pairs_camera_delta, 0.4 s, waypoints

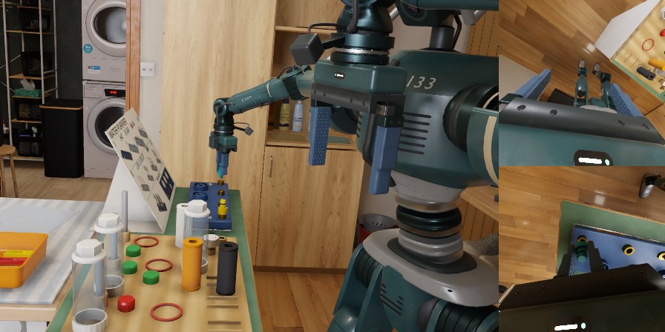R -91 13 1629, -7 96 26, 48 25 -84, 22. L 113 2 577, -7 96 25, -43 -26 86, 110. Base. Camera 515, 7 -96 -25

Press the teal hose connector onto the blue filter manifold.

R: position x=-1 y=+14 z=+4 grip=-10 | L: position x=+0 y=+0 z=+0 | base forward=+0 left=+0 turn_left=+0.0
